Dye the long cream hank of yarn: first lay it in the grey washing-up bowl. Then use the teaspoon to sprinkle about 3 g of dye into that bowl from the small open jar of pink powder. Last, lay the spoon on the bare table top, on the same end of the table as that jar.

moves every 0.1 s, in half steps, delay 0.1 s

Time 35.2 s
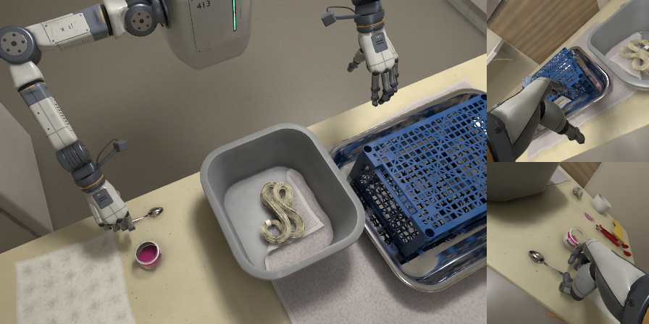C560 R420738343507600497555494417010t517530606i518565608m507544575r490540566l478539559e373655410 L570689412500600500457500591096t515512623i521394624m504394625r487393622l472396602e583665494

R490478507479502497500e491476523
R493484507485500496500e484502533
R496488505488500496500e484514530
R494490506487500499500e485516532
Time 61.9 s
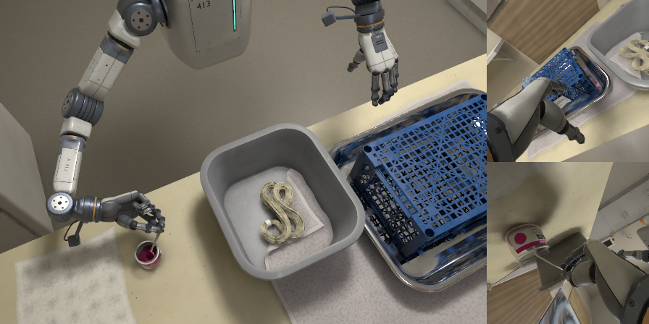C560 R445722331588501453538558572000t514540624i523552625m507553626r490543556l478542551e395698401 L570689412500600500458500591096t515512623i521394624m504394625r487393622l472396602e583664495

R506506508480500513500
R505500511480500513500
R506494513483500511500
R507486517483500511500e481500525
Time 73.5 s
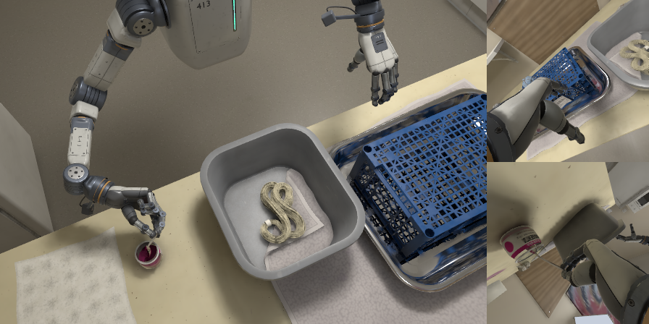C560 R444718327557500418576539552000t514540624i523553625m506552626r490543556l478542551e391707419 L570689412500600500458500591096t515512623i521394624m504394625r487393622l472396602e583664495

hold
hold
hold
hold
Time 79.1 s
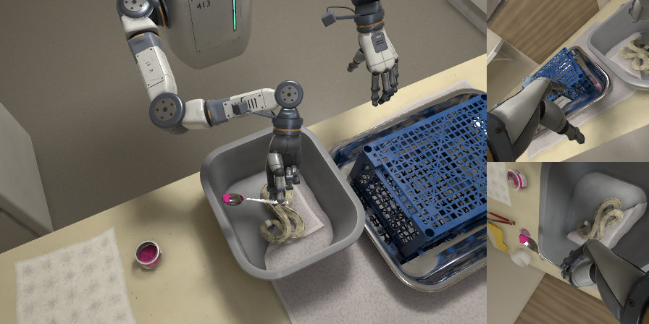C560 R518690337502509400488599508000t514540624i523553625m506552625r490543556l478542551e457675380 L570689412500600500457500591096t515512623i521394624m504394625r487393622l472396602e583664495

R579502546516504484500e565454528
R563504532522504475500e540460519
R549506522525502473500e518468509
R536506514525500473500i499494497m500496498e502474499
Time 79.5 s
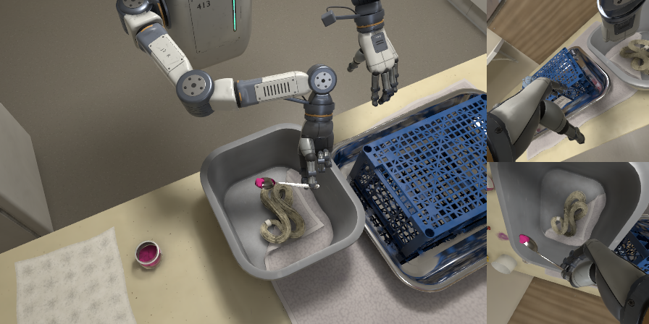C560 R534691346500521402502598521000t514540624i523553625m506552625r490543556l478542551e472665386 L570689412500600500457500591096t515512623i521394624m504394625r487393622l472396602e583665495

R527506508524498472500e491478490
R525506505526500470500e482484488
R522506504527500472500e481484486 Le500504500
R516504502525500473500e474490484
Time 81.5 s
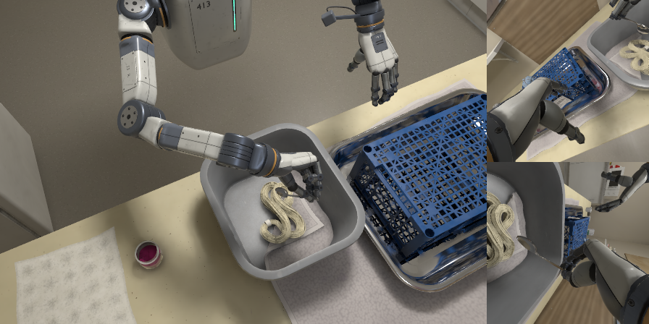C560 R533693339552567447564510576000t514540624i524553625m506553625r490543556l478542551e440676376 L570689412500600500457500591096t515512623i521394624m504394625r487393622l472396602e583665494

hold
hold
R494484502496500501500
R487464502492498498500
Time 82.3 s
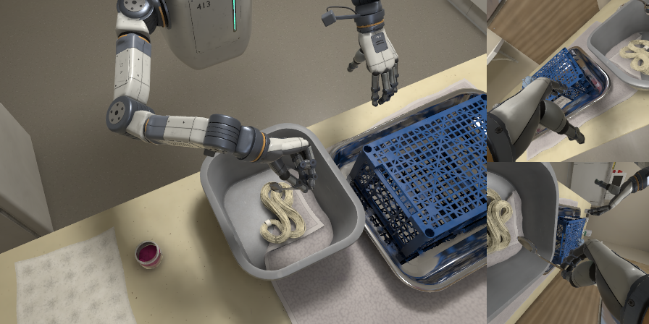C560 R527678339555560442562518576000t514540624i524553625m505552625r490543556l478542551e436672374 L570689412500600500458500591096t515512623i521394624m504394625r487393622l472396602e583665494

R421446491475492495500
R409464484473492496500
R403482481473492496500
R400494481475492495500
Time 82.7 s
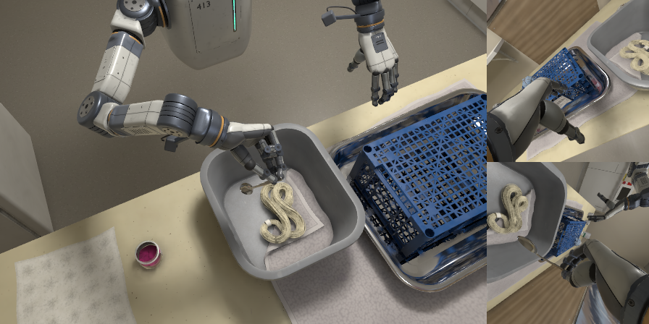C560 R508667337560545434558531575000t514540624i524553625m505552625r490543556l478542551e421669375 L570689412500600500458500591096t515512623i521394624m504394625r487393622l472396602e583665494

R400498481474492498500
R397502480473492496500
R398510482473492496500
R401520482474492498500
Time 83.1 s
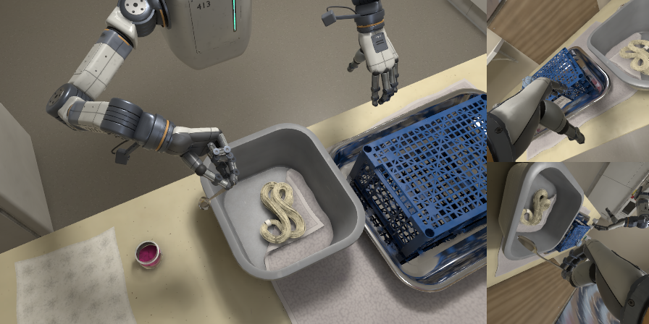C560 R486666333566530431555544571000t514540624i524553625m505552625r490543556l478542551e402672382 L570689412500600500458500591096t515512623i521394624m504394625r487393622l472396602e583665494

R405536485476492497500
R412552487478492496500
R423568494479494497500
R436578498480496499500
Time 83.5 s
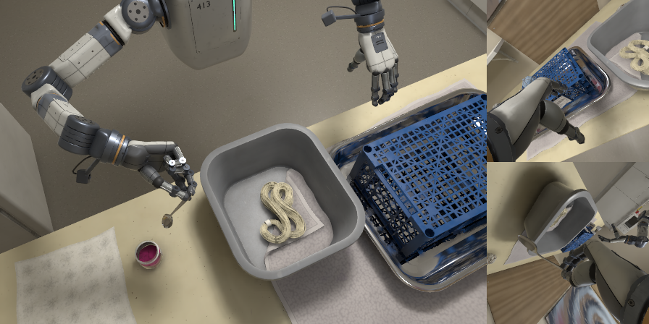C560 R464677330571514431552556564000t514540624i524553625m505552625r490543556l478542551e382671399 L570689412500600500458500591096t515512623i521394624m504394625r487393622l472396602e583665494

R445586501482496498500
R449594503484496498500
R455592504487496499500
R457586505487496499500e492482510
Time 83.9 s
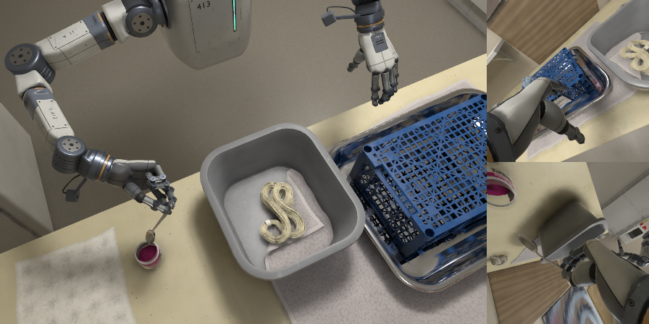C560 R454693331573506432551562559000t514540624i524553625m505552625r490543556l478542551e376666406 L570689412500600500457500591096t515512623i521394624m504394625r487393622l472396602e583665494

R466566504490498500500
R477544501493498500500
R489524502
hold
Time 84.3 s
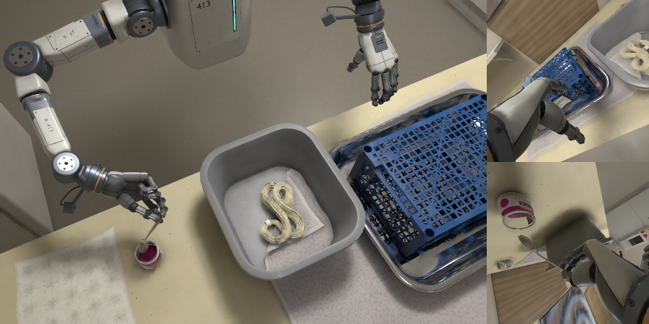C560 R448706331574500433550566556000t514540624i524553625m505552625r490543556l478542551e375665408 L570689412500600500458500591096t515512623i521394624m504394625r487393622l472396602e583665494

hold
hold
R497500499502500496500
R495500496506500491500
R490500492513500484500
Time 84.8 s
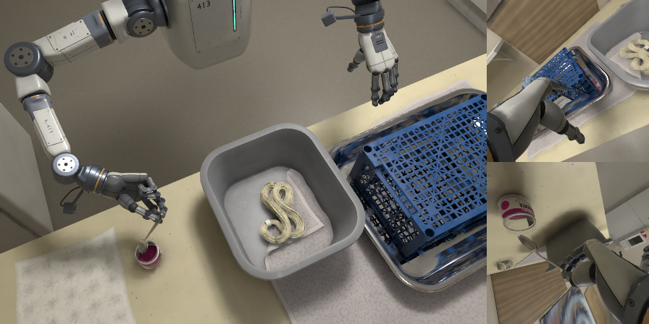C560 R448706331574500433551565557000t514540624i524553625m505552625r490543556l478542551e375666408 L570689412500600500457500591096t515512623i521394624m504394625r487393622l472396602e583665494

R486500490517500479500
R485502488519500475500
R484506487521500474500
R483510482521500474500
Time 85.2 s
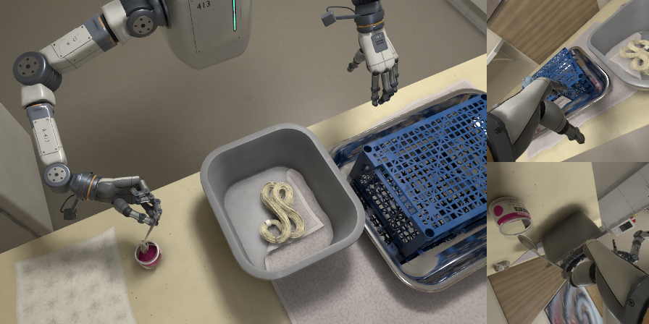C560 R445706329574497433560549563000t514540624i524553625m505552625r490543556l478542551e377674407 L570689412500600500458500591096t515512623i521394624m504394625r487393622l472396602e583665494

R482514481521502474500
R484516484520502477500
R485518486518500480500
R487520487515500483500
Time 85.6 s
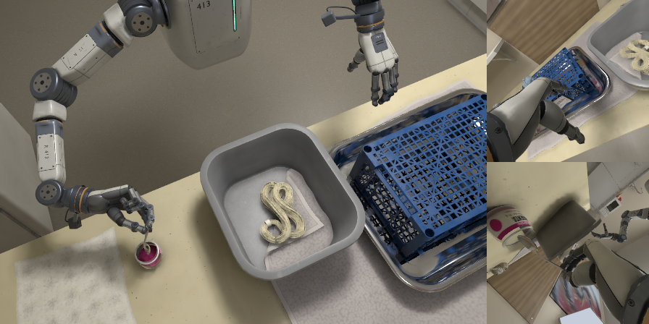C560 R441709326573493432567526569000t514540624i524553625m505552625r490543556l478542551e382685405 L570689412500600500457500591096t515512623i521394624m504394625r487393622l472396602e583665494

R491522490513500487500
R493518493510500491500
R494514494507500493500
R498508497504502495500
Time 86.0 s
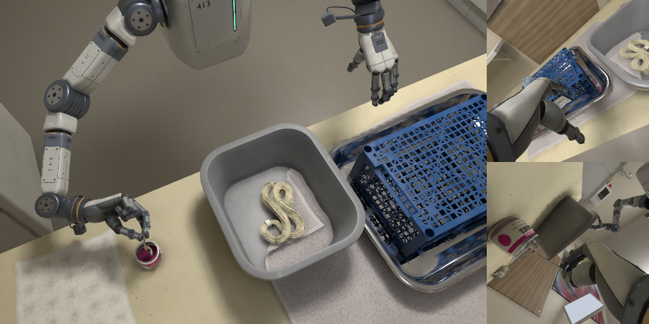C560 R438713323572492431569510572000t514540624i524553625m505552625r490543556l478542551e390691400 L570689412500600500457500591096t515512623i521394624m504394625r487393622l472396602e583665494

hold
hold
hold
hold
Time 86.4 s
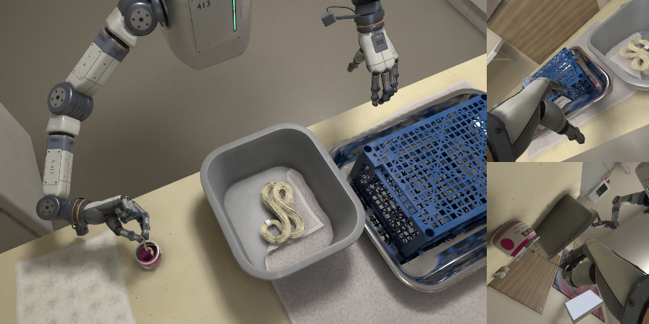C560 R438714323572492431570508571000t514540624i524553625m505552625r490543556l478542551e390691400 L570689412500600500457500591096t515512623i521394624m504394625r487393622l472396602e583665494

R502504503
R507510507
R507512507
R507512507498500501500
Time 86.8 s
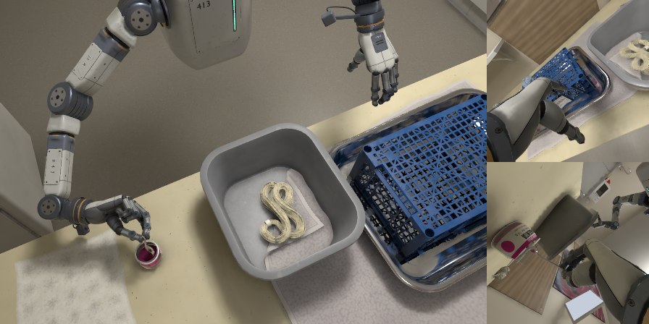C560 R439715324572492431570508571000t514540624i524553625m505552625r490543556l478542551e389691401 L570689412500600500457500591096t515512623i521394624m504394625r487393622l472396602e583665494

R507508507493498507500
R507504507489498512500
R508504509488500515500
R511504509487500516500
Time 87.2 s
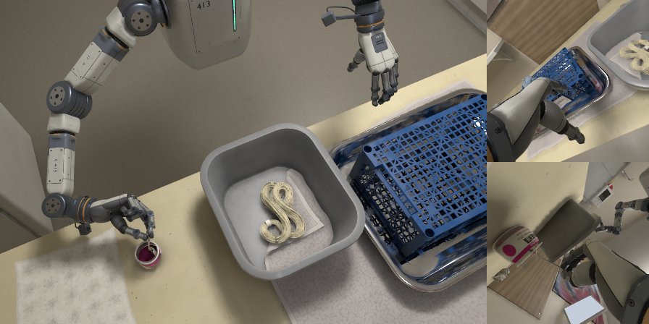C560 R441717325573492432569515571000t514540624i524552625m505552625r490543556l478542551e388691402 L570689412500600500458500591096t515512623i521394624m504394625r487393622l472396602e583665494

R511506509485500517500
R509508510485500517500
R508508509484500516500
R508508509482500517500
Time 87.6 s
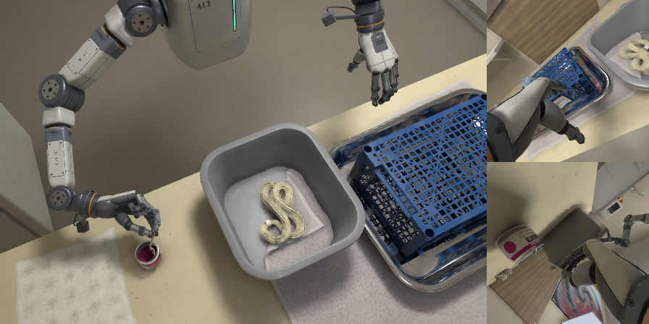C560 R443718328573494432565534568000t514540624i524553625m505552625r490543556l478542551e383688406 L570689412500600500457500591096t515512623i521394624m504394625r487393622l472396602e583665494

R507508507483500518500
R504510507483500518500
R506512508485500517500
R506512508485500517500
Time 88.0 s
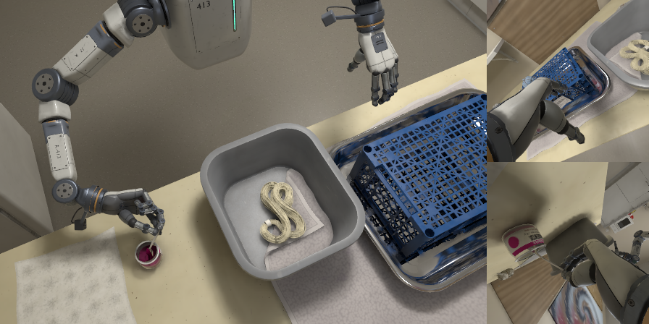C560 R445720329574495433561549563000t514540624i524553625m505552625r490543556l478542551e381685407 L570689412500600500457500591096t515512623i521394624m504394625r487393622l472396602e583665494

R504512507485500517500
R503512505485500517500
R504512507485500517500
R507510507485500517500
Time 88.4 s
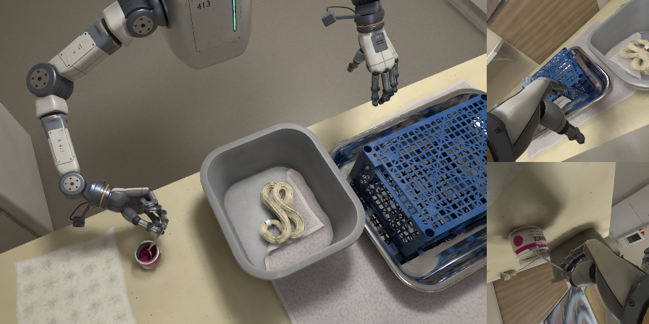C560 R446723330574498433553563556000t514540624i524553625m505552625r490543556l478542551e379682409 L570689412500600500457500591096t515512623i521394624m504394625r487393622l472396602e583665494

R508500509487500516500
R511488512487500516500
R515480514486500515500
R517478515484498516500
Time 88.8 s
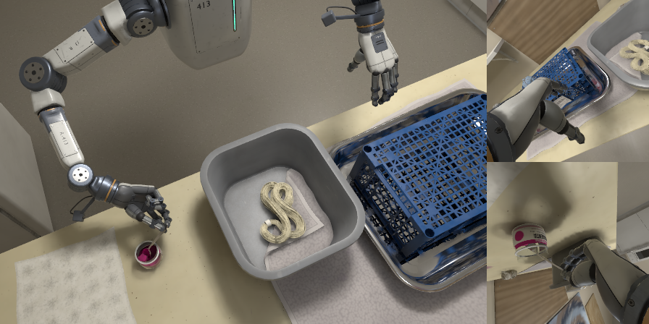C560 R448723332574500433545575549000t514540624i524553625m505552625r490543556l478542551e376677409 L570689412500600500457500591096t515512623i521394624m504394625r487393622l472396602e583665494

R518478517482498520500
R517480518480500523500
R516486516480500523500
R515492514480500523500
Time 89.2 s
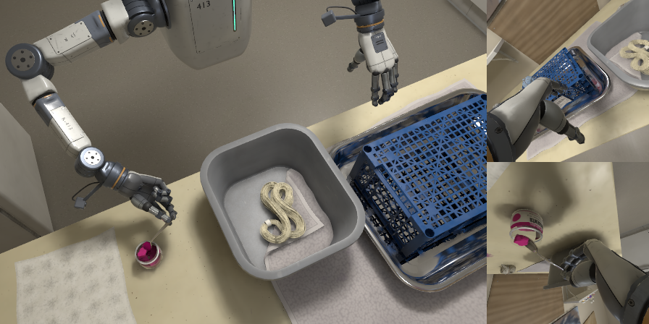C560 R452719336574501433532587538000t514540624i524553625m505552625r490543556l478542551e374665408 L570689412500600500457500591096t515512623i521394624m504394625r487393622l472396602e583665494

R509494510483500518500
R507494507489500512500
R504496502494500506500t500510496i498494498
hold
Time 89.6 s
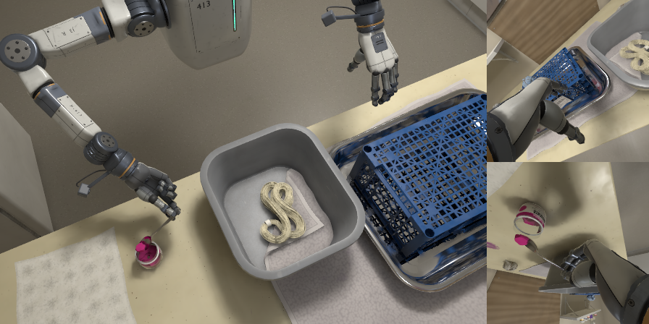C560 R454717338574504433519594526000t514540624i524553625m505552625r490543556l478542551e375658407 L570689412500600500457500591096t515512623i521394624m504394625r487393622l472396602e583665494

hold
hold
hold
hold
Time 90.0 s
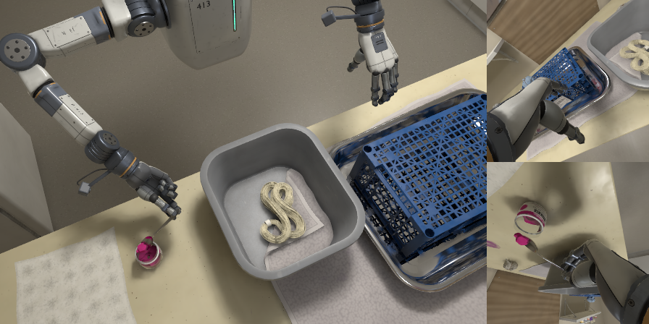C560 R454717338574504433519595526000t514540624i523553625m505552625r490543556l478542551e375658407 L570689412500600500458500591096t515512623i521394624m504394625r487393622l472396602e583665494

hold
hold
hold
hold
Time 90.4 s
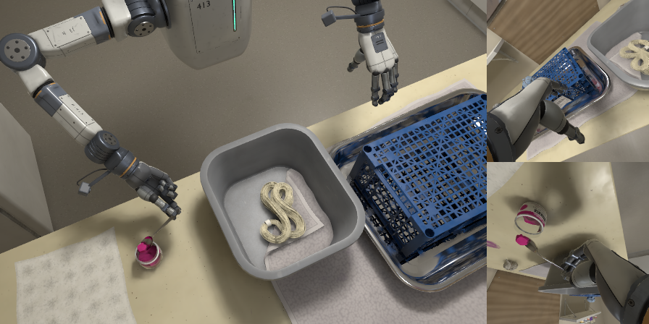C560 R454717338574504433519595526000t514540624i523553625m505552625r490543556l478542551e375658407 L570689412500600500457500591096t515512623i521394624m504394625r487393622l472396602e583665494

hold
R507494496495496503500
R509486489491494508500
R512476478488496515500e500548507
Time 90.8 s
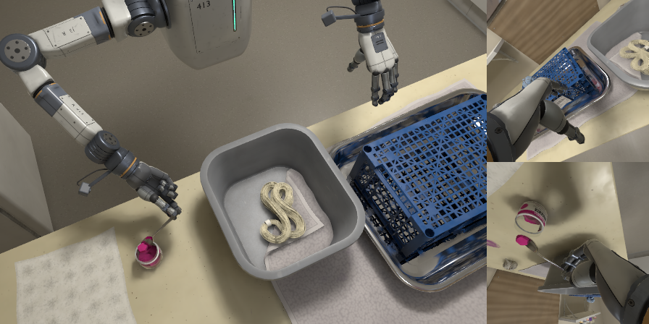C560 R455716338575503434517595525000t514540624i523553625m505552625r490543556l478542551e375660407 L570689412500600500457500591096t515512623i521394624m504394625r487393622l472396602e583665494

R515466468486498519500e505562504
R518454462485508520500e516562492
R516446456486522519500
R524436453490530517500
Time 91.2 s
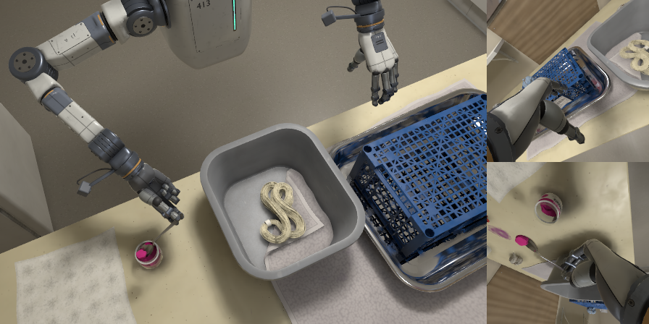C560 R458708331572507431503599514000t514540624i523553625m505552625r490543556l478542551e377675406 L570689412500600500457500591096t515512623i521394624m504394625r487393622l472396602e583665494

R538432453488534515500
R562442463488528515500
R586450473490520514500
R601462489491516511500
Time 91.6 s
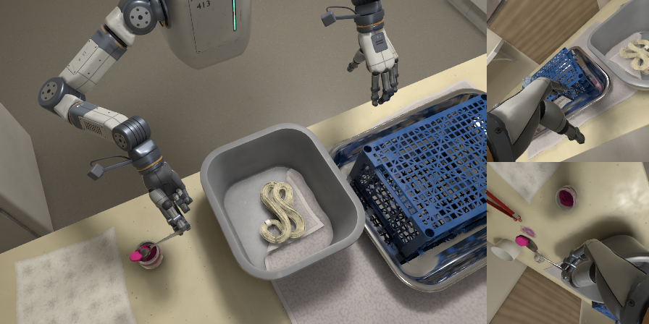C560 R465696322556509418495600507000t514540624i523553625m505552625r490543556l478542551e391686396 L570689412500600500457500591096t515512623i521394624m504394625r487393622l472396602e583665494

R607472505494518509500
R606482520496522508500
R606490535496526505500e621486464
R605498548498532504500e621466469
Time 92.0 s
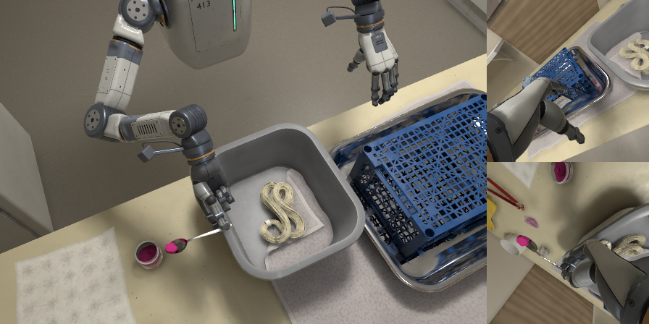C560 R487689321543508410489599504000t514540624i523553625m505552625r490543556l478542551e418691383 L570689412500600500457500591096t515512623i521394624m504394625r487393622l472396602e583665494

R598502552499536503500e624454479
R597504555502536499500e626450494
R597504555507534496500e627444509
R585506547512528489500e603450517
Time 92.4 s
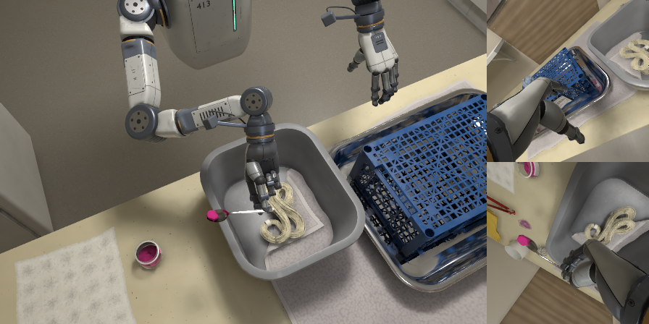C560 R509689332517508402489599506000t514540624i523553625m505552625r490543556l478542551e446682379 L570689412500600500457500591096t515512623i521394624m504394625r487393622l472396602e583665494

R571508537519520482500e570460518
R555508524525510476500e537464509
R542506515527504472500e514470500
R533506509527502472500e497476495
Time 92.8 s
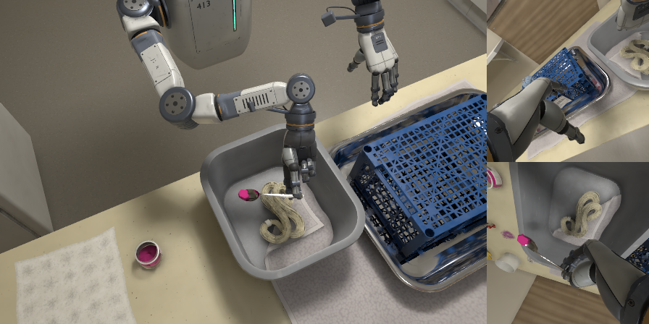C560 R525691340503519402503598519000t514540624i523553625m505552625r490543556l478542551e463672382 L570689412500600500457500591096t515512623i521394624m504394625r487393622l472396602e583665494

R526506506527500472500e489478491
R523506502526500470500e483486490
R518506502524498472500
R513504498524498472500
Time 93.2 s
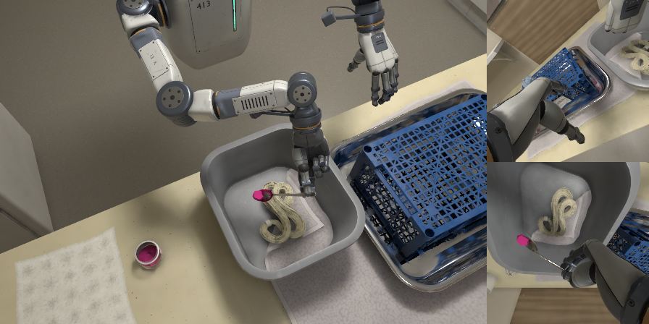C560 R531693341508537407524590537000t514540624i523553625m505552625r490543556l478542551e462667380 L570689412500600500458500591096t515512623i521394624m504394625r487393622l472396602e583665494

R506502494524500472500
R496500491525500473500
R489498488525500473500
R484496484524500472500
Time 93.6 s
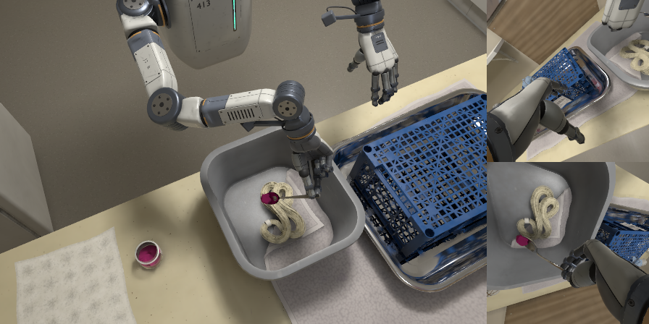C560 R533694341518551416541574553000t514540624i523553625m505552625r490543556l478542551e457671378 L570689412500600500458500591096t515512623i521394624m504394625r487393622l472396602e583665495

R482494483524500472500
R480496482524500472500
R479496480524500472500
R479496480524500474500
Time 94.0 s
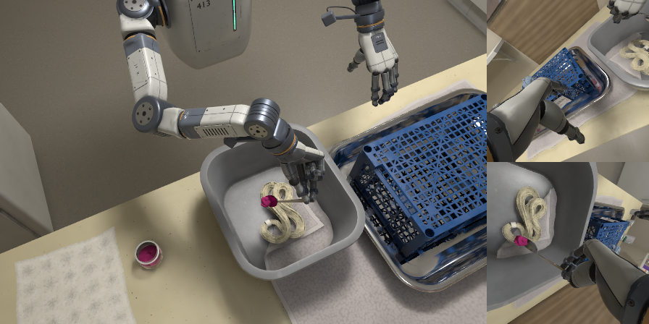C560 R530693337530560426555552565000t514540624i523553625m505552625r490543556l478542551e448675377 L570689412500600500458500591096t515512623i521394624m504394625r487393622l472396602e583665495

R479496480525500473500
R480498482523500473500
R480498482521500474500
R484498487518500480500
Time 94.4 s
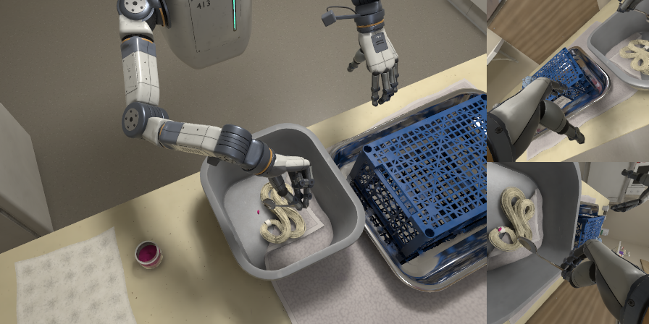C560 R526693334544565438564526572000t514540624i523553625m505552625r490543556l478542551e441680377 L570689412500600500457500591096t515512623i521394624m504394625r487393622l472396602e583665495

R489500491514500485500
R494500494508500490500
hold
hold
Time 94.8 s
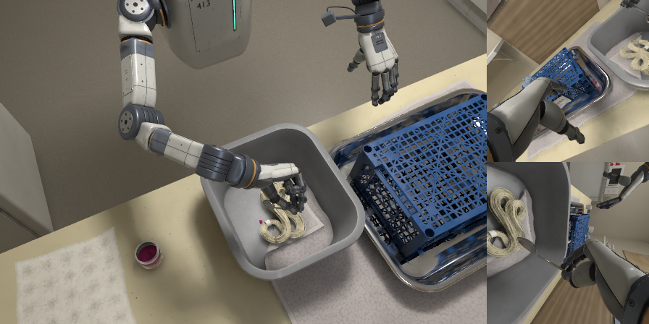C560 R523693332552565445566510575000t514540624i523552625m505552625r490543556l478542551e438682378 L570689412500600500457500591096t515512623i521394624m504394625r487393622l472396602e583665495

hold
hold
R493496497500500507500
R483490497501500516500
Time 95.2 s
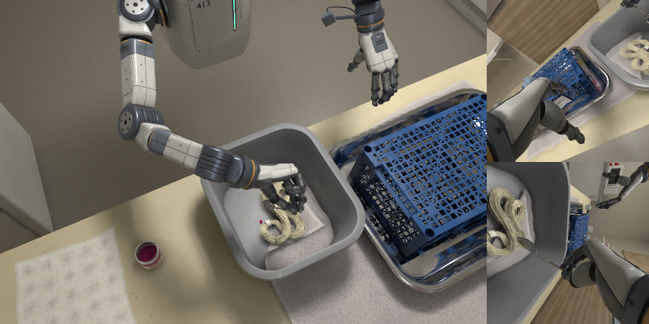C560 R523693332552565445566510575000t514540624i523552625m505552625r490543556l478542551e438682378 L570689412500600500457500591096t515512623i521394624m504394625r487393622l472396602e583665495

R469484494502500525500
R456480489504500534500
R442476486503500544500
R428476490500496550500
